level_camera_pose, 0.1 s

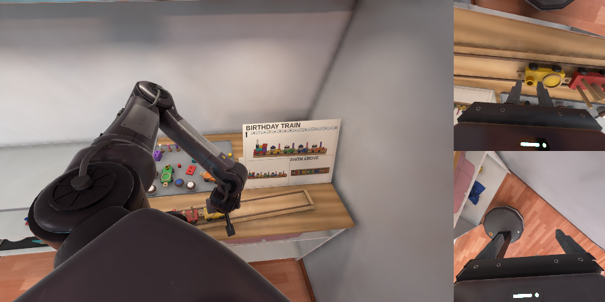R 408 449 -167, 0 100 0, 74 0 -67, 110. L -19 657 292, -5 95 30, -98 1 -17, 31. Base. Head 42 48. Camera 721, 0 74 67, 100 0 0
R602612208500600500574500433110 L495664323495595530402501483031 B500500500 E500500

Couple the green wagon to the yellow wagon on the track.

L495662323494595530402500481031
